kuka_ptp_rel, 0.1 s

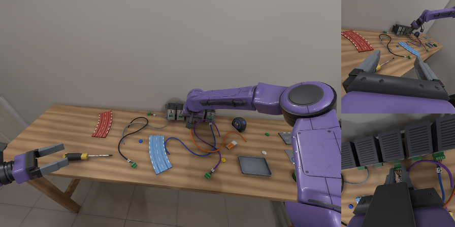R joints 117 35 41 85 -72 -57 85, 652 -277 864, 39 -12 -91, -37 -93 -4, 19. L joints 137 65 9 98 46 -62 81, 529 280 941, 38 -90 -22, -89 -42 19, 94. Torso joints 691. Base. Camera 131 -22 1414, 72 -20 -67, -27 -96 0

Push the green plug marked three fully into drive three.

R: GRIP(0.0)
